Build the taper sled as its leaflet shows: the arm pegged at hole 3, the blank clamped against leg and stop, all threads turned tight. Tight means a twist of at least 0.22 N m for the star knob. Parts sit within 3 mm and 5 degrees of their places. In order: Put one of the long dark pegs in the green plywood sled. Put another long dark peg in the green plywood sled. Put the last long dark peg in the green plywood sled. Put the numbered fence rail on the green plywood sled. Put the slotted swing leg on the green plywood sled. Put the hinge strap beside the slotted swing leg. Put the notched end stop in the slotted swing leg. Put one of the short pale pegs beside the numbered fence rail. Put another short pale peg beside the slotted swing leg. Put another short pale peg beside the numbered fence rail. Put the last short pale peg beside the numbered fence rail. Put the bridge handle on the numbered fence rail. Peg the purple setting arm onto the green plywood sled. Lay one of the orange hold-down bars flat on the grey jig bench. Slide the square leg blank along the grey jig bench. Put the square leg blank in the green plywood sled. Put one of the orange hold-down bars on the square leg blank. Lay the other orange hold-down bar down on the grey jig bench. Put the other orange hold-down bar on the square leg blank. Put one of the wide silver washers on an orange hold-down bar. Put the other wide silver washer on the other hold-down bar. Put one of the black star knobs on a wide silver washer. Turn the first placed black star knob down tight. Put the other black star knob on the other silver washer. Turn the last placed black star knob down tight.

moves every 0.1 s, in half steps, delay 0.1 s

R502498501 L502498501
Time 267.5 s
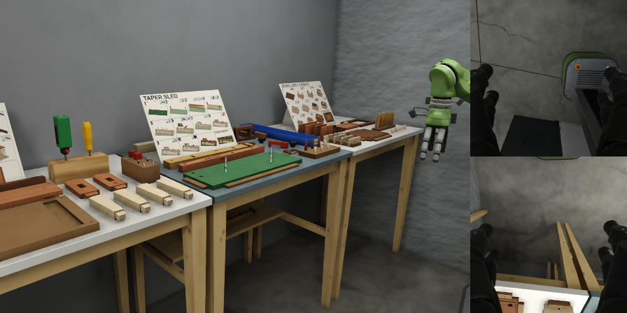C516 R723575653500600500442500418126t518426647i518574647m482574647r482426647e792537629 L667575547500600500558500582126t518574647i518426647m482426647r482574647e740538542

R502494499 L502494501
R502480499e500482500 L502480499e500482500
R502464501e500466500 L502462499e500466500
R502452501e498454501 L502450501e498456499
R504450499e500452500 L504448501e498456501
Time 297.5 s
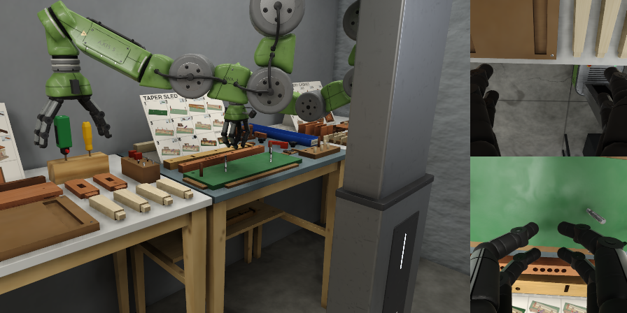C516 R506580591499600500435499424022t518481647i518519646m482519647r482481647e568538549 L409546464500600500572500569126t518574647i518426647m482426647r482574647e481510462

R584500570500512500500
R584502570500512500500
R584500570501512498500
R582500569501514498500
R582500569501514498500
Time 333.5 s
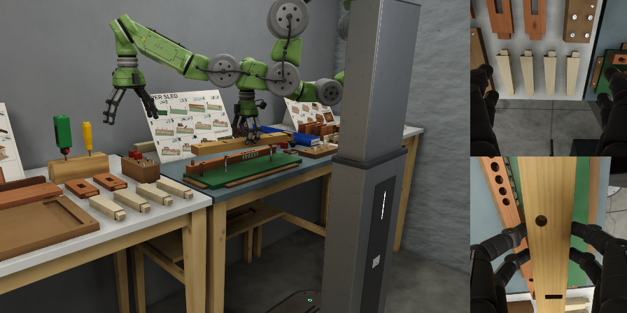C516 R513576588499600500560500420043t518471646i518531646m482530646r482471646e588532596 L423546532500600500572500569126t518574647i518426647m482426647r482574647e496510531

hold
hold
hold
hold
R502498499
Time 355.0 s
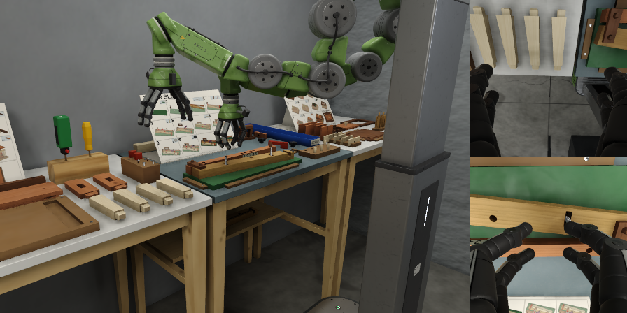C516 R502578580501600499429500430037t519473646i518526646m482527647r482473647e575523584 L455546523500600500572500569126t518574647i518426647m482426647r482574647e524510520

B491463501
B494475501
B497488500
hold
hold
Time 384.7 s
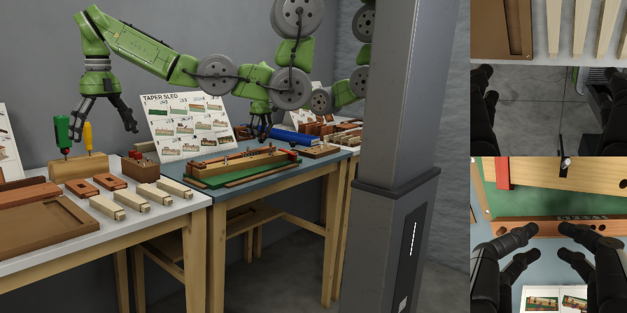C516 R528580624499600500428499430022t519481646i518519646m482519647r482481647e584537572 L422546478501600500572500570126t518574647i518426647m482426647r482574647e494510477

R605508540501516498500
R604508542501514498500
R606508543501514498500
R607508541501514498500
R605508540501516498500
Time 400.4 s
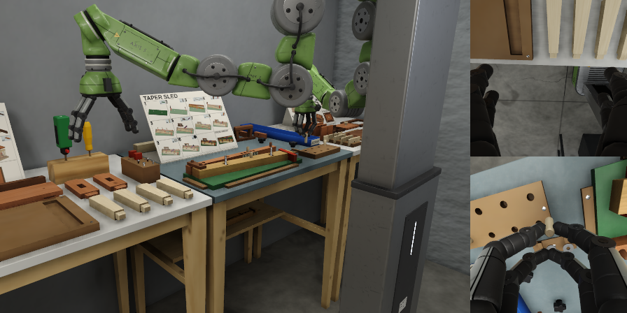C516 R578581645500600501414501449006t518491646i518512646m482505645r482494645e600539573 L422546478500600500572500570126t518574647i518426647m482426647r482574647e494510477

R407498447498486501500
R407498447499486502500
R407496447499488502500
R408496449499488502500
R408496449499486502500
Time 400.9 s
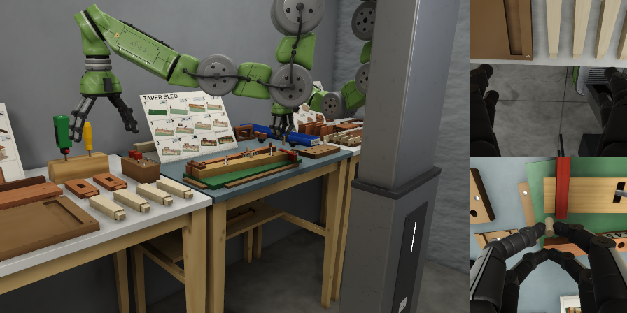C516 R551581630500600500421501438006t518491646i518512646m482505645r482494645e592540569 L422546478500600500572500570126t518574647i518426647m482426647r482574647e494510477

R408498449499486502500
R408496449499486502500
R408496449499486502500
R408496449499486502500
R407496447499486502500
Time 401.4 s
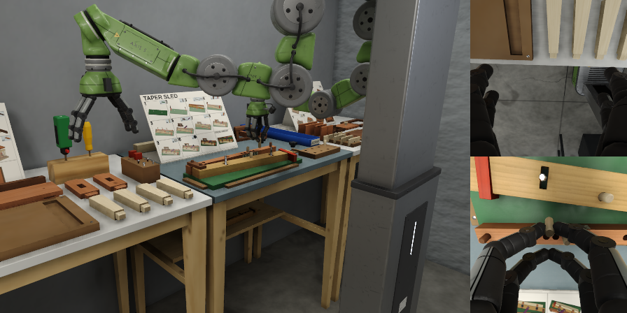C516 R522580615501600501431501428006t518491646i518512646m482505645r482494645e580539568 L422546478500600500572500570126t518574647i518426647m482426647r482574647e494510477

R408496449499486502500
R412496450499486502500
R419498454499488504500t500514494i501477488
R442508469499492504500
R469516483499496502500
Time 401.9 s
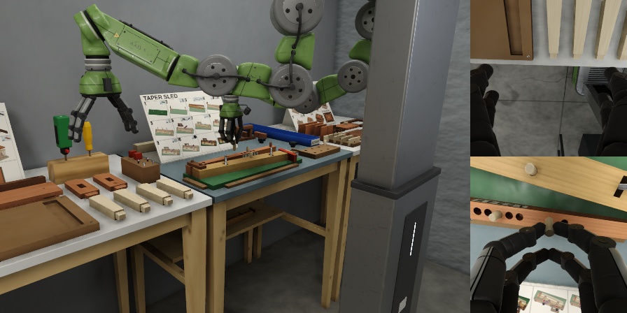C516 R499580602501600500440501420006t518491646i518512646m482505645r482494645e564534567 L422546478500600500572500570126t518574647i518426647m482426647r482574647e494510477

R491512493
hold
hold
hold
hold
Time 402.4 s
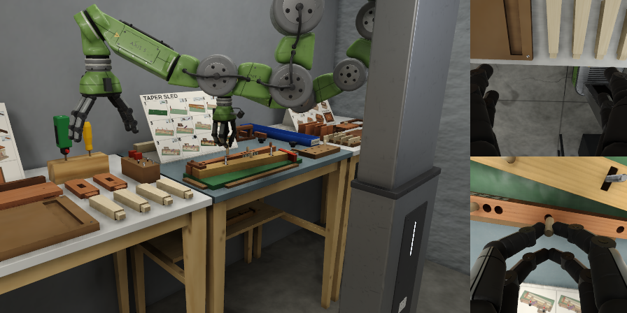C516 R492583598500600500442500418006t518490647i518511646m482505645r482494645e562534567 L422546478500600500572500570126t518574647i518426647m482426647r482574647e494510477

R502500501
R502502501
R504506501502500501500
R504508501504500499500
R504510499
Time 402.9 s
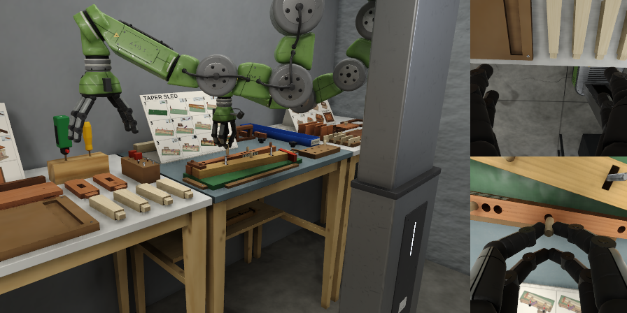C516 R492583598500600500442500418006t518490647i518511646m482505645r482494645e562534567 L422546478500600500572500570126t518574647i518426647m482426647r482574647e494510477

R502510499
R502510501
R504510501
R504510499
R502510499
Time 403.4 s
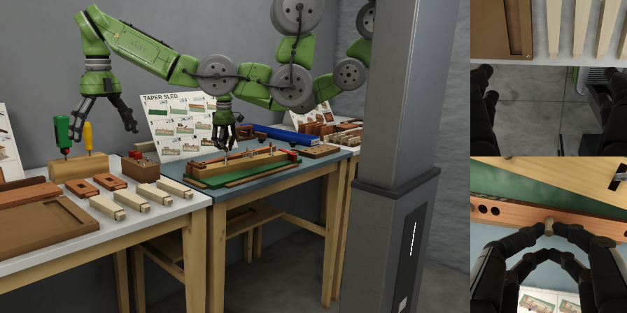C516 R492587599501600502442502418006t518490647i518511646m482505645r482494645e562535566 L422546478500600500572500570126t518574647i518426647m482426647r482574647e494510477

R502510499
R504510501
R504510501
R502510499
R502508499
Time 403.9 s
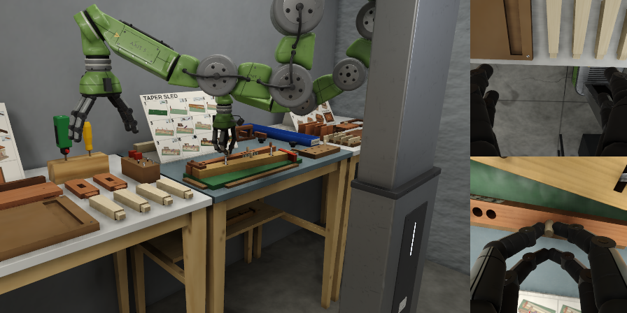C516 R492590598501600502442502418006t518490647i518511646m482505645r482494645e562536566 L422546478500600500572500570126t518574647i518426647m482426647r482574647e494510477

hold
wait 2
Rt500510496i501485494m500488494r500512494
R504502501t500502499i500496499m500497499r500503499
Rt500499500i500501500m500501500r500499500
Rt500499500i500501500m500501500r500499500
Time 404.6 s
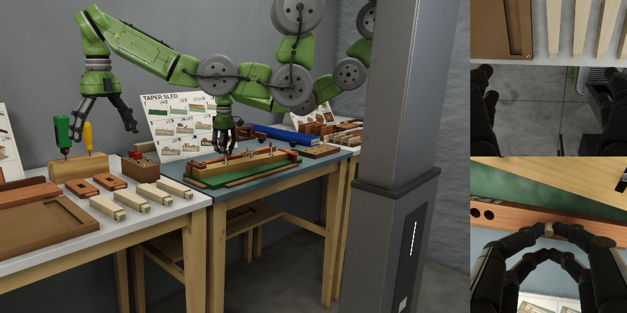C516 R492590598501600502442502418006t518490647i518511646m482505645r482494645e562536566 L422546478500600500572500570126t518574647i518426647m482426647r482574647e494510477

Rt500498500i500502500m500502500r500498500
R502496501t500498500i500502500m500502500r500498500
R502478499t500494500i500507500m500509500r500492500
R506460500t500494499i500507500m500510500r500491500
R515450506i500505500m500509500
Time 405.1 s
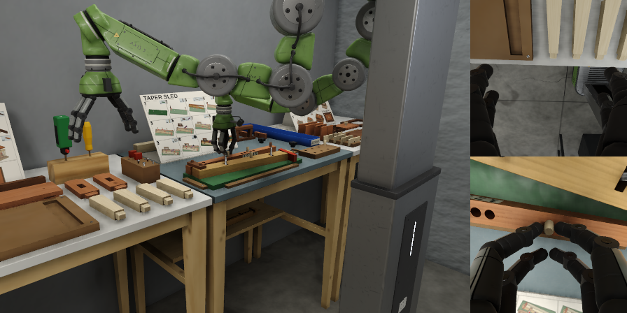C516 R492590599501600502442502418012t518486647i518515646m482508646r482491646e562536566 L422546478500600500572500570126t518574647i518426647m482426647r482574647e494510477

R528448518500504500500i500501500m500505501r500495501
R556466539500508500500i500499500m500503501
R580486554499510498500
R591500561499512498500
R594504564500514500500
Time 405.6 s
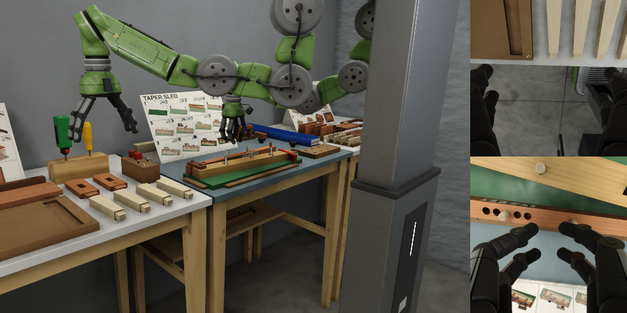C516 R503579606500600502438502421023t518481646i518520646m482518647r482482647e569536568 L422546478501600500572500570126t518574647i518426647m482426647r482574647e494510477

R594506564500514500500
R594504564501514498500
R594504564501514498500
R594506564498512499500
R594506564500512500500
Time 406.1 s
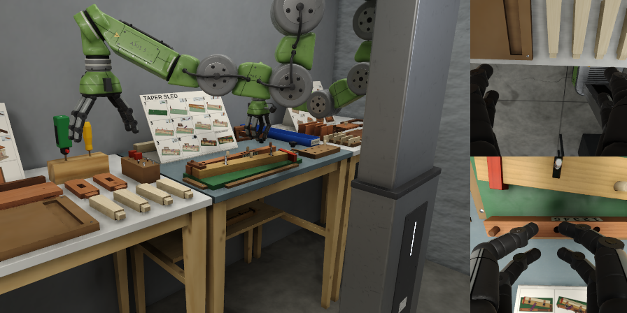C516 R528580623500600502429501430023t518481646i518519646m482519647r482482647e582539571 L422546478500600500572500570126t518574647i518426647m482426647r482574647e494510477

R594504564501514498500
R592504564501514498500
R592506564500514500500
R593504562500512500500
R593504562501512498500
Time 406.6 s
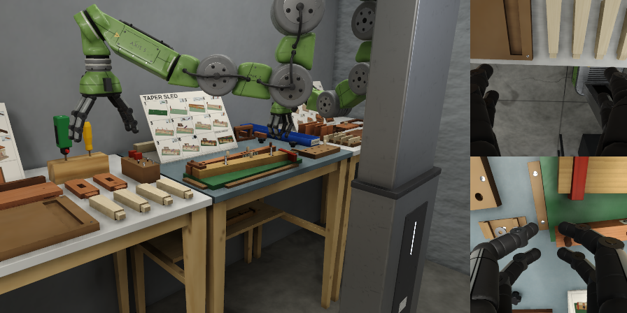C516 R553582641500600500421500439023t518481646i518519646m482519647r482482647e591540577 L422546478500600500572500570126t518574647i518426647m482426647r482574647e494510477

R593504562501514498500
R591504561502514501500
R593504562502512501500
R592504564501512498500
R592504564501514498500
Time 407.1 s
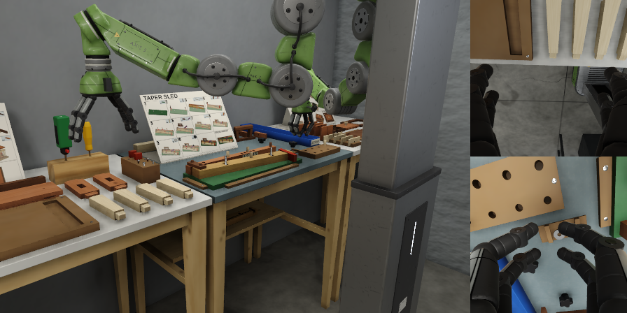C516 R576583657499600500414500448023t518481646i518519646m482519647r482482647e599538586 L422546478500600500572500570126t518574647i518426647m482426647r482574647e494510477

R591504561502514501500
R589504559502512501500
R582504555501512498500
R557512539502508499500
R531518521502504501500
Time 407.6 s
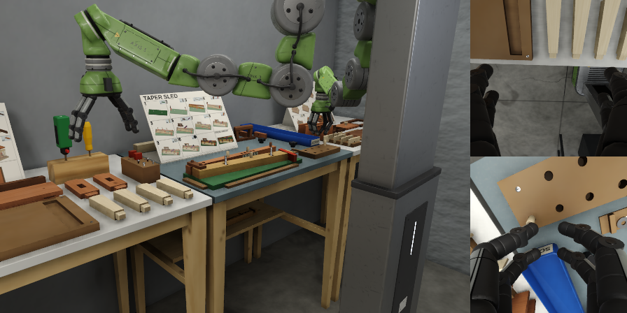C516 R601585674499600499409499459023t518481646i518519646m482519647r482482647e607532599 L422546478500600500572500570126t518574647i518426647m482426647r482574647e494510477

R513514506
hold
hold
hold
hold
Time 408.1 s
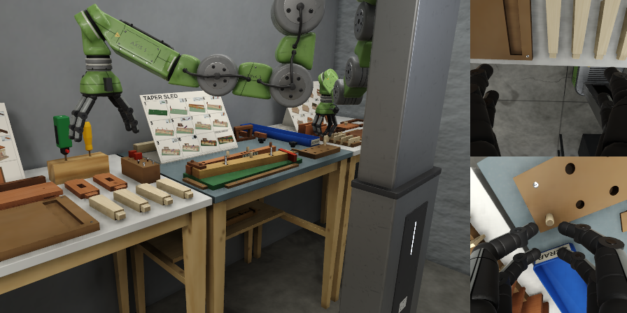C516 R607588678499600500408499462023t518481646i518519646m482519647r482482647e609532601 L422546478500600500572500570126t518574647i518426647m482426647r482574647e494510477

hold
R500516500
R501532498501502498500
R501532498
R501526498
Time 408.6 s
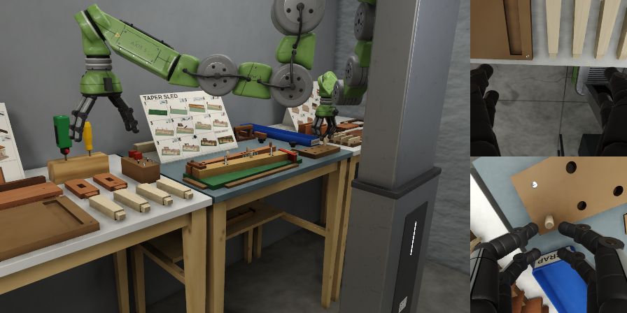C516 R607592678500600500407500462023t518481646i518519646m482519647r482482647e609533601 L422546478500600500572500570126t518574647i518426647m482426647r482574647e494510477

R501516498
hold
hold
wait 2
Rt500502500i500498500m500497500r500503500
Rt500504500i500496500m500495500r500505500
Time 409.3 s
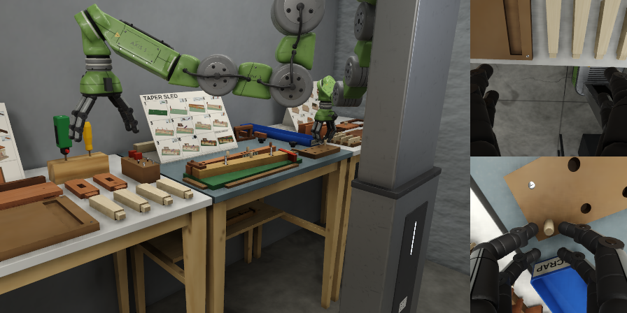C516 R607596678500600500407500463022t518481646i518519646m482519647r482482647e608533601 L422546478500600500572500570126t518574647i518426647m482426647r482574647e494510477

R501498496i500496500m500495500r500505500
Rt500504500i500496500m500495500r500505500
Rt500504500i500496500m500495500r500505500
Rt500504500i500496500m500495500r500505500
Rt500504500i500496500m500494500r500505500
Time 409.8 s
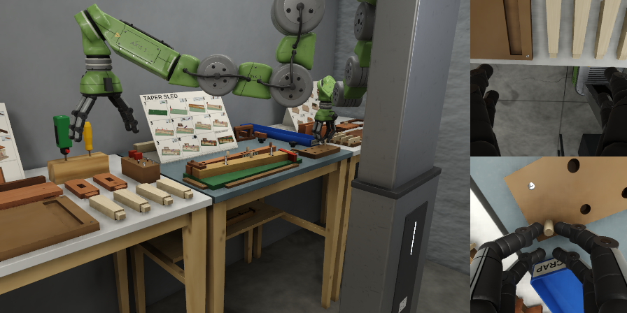C516 R607596678500600500407500463012t518486646i518514646m482512647r482488647e608534601 L422546478500600500572500570126t518574647i518426647m482426647r482574647e494510477

Rt500499500i500500501m500494500r500505500
Rt501500500i500499500m500497500r500503500
Rt500506498i500491496m500493496r500508496
Rt500512495i500483492m500485492r500515492
Rt500515493i500478489m500480488r500520488
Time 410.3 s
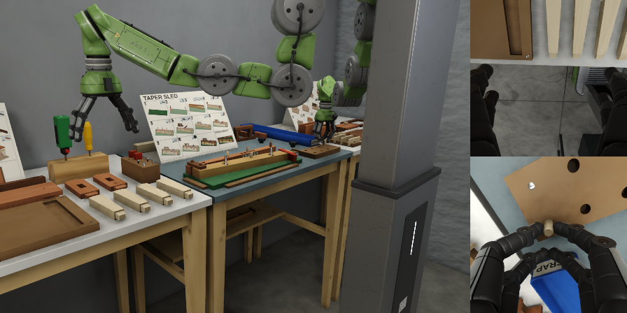C516 R607596678500600500407500463009t519488646i518513647m482506647r482493647e608534601 L422546478500600500572500570126t518574647i518426647m482426647r482574647e494510477

Rm500481489
Rr500519490
Rt500514494
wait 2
R502482499
R502462499
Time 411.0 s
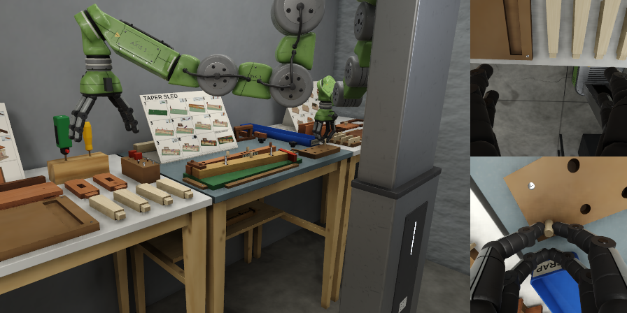C516 R607596678500600500407500463006t519490646i518511646m482505645r482495645e608534601 L422546478500600500572500570126t518574647i518426647m482426647r482574647e494510477

R501450498
R497450495
R480460484499496502500
R459472468500494500500
R439484451498492499500
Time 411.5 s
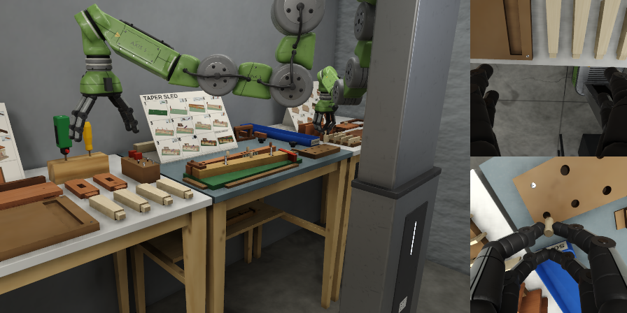C516 R606585677500600501407500462006t519490646i518511646m482505645r482495645e608532600 L422546478500600500572500570126t518574647i518426647m482426647r482574647e494510477

R421492440498488499500
R415494434500486500500
R415494434499488502500
R415494434498488501500
R415496434498488499500
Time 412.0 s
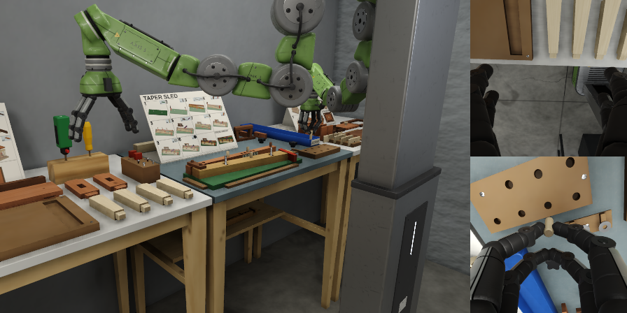C516 R587582663500600501412501453006t519490646i518511646m482505645r482495645e601537587 L422546478500600500572500570126t518574647i518426647m482426647r482574647e494510477

R416496437498488499500
R415496434498488501500
R417494435498488501500
R416494437498488501500
R416494437499486502500
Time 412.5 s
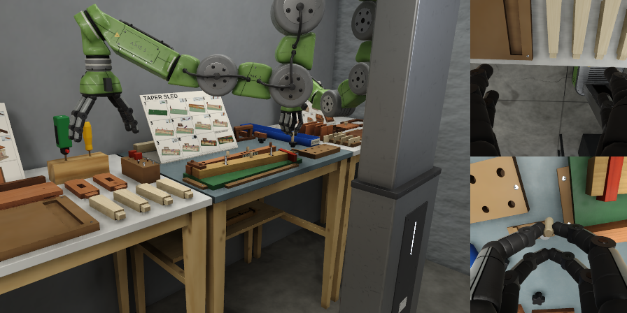C516 R561580644500600501418501443006t519490646i518511646m482505645r482495645e594540577 L422546478500600500572500570126t518574647i518426647m482426647r482574647e494510477

R419496435499486502500
R417494435499488502500
R416494437498488501500
R416494437498488501500
R418494437499488502500
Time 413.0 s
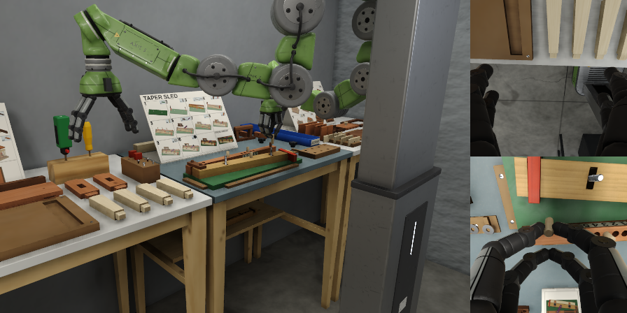C516 R537579626500600501426501433006t519490646i518511646m482505645r482495645e586540571 L422546478500600500572500570126t518574647i518426647m482426647r482574647e494510477

R418494437499488502500
R418492437499488502500
R416492437499488502500
R419494435499488502500
R418492437499488502500t500514493i500480491
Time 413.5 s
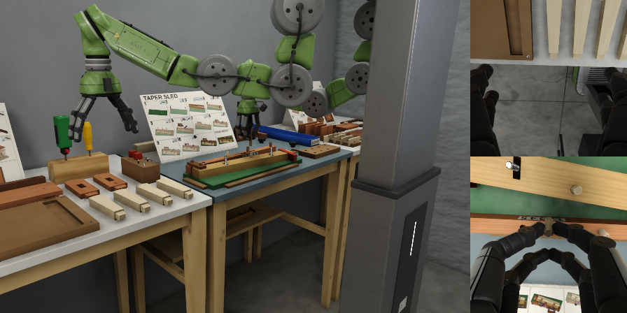C516 R513577609500600501434501425006t519490646i518511646m482505645r482495645e575538568 L422546478500600500572500570126t518574647i518426647m482426647r482574647e494510477

R418492437499488502500
R418492437499488502500
R418494437499488502500
R420492438499488502500
R420494438499488502500
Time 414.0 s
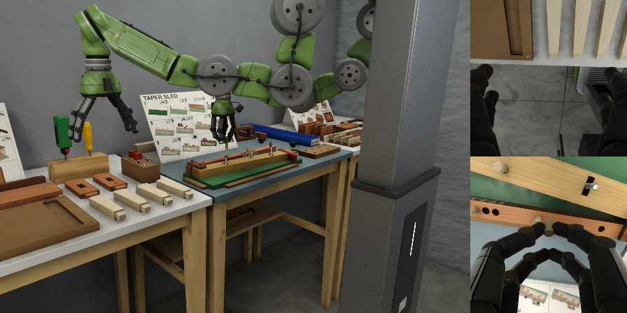C516 R489576591501600500443501418006t519490646i518512646m482505645r482495645e559533564 L422546478500600500572500570126t518574647i518426647m482426647r482574647e494510477

R427506444499488502500
R438520453499490504500
R464530473499494504500
R486532490
R500520500
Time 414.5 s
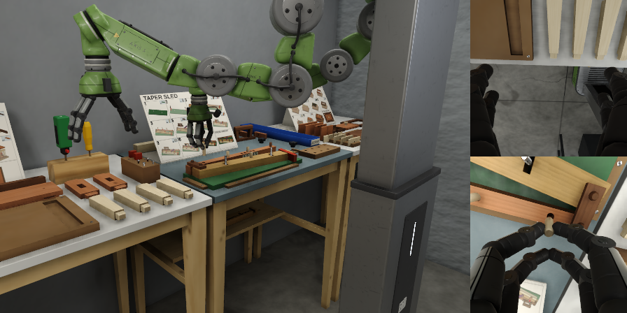C516 R471580577501600500451501413006t519490646i518512646m482505645r482495645e546525560 L422546478500600500572500570126t518574647i518426647m482426647r482574647e494510477

hold
R506500502
hold
hold
hold
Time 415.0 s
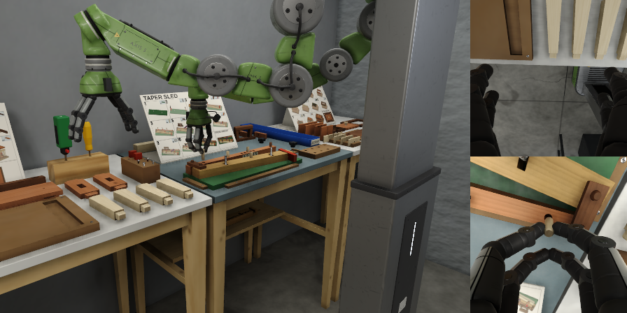C516 R470583577500600500451500413006t519490646i518512646m482505645r482495645e546525560 L422546478500600500572500570126t518574647i518426647m482426647r482574647e494510477

R504498501
R506496502
hold
R504498501
hold
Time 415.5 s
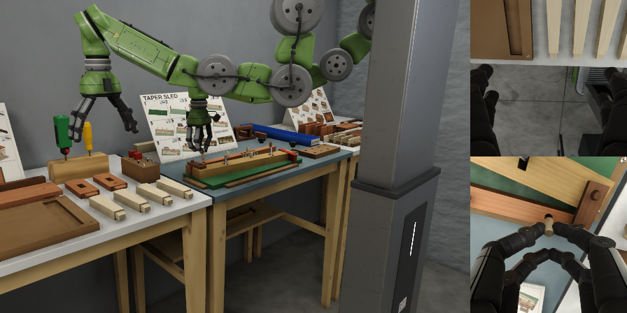C516 R470583577500600500451500413006t519490646i518512646m482505645r482495645e546525560 L422546478500600500572500570126t518574647i518426647m482426647r482574647e494510477

hold
R504500499
R504506499
R504508499
R504508501
R504510501
